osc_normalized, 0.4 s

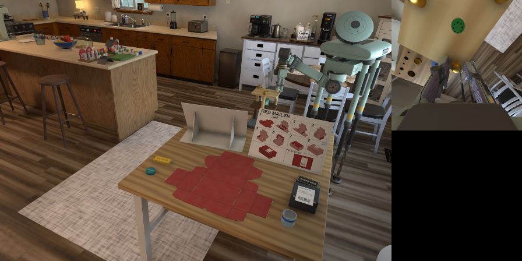R 679 -198 293, 0 0 -100, -62 -78 0, 34. Base. Camera 2332 757 927, -59 -65 -48, -75 67 2

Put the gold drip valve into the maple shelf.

[0.008, 0.029, 0.209, 0.000, 0.000, 0.000, 0.44, 0.000, 0.000, 0.000]
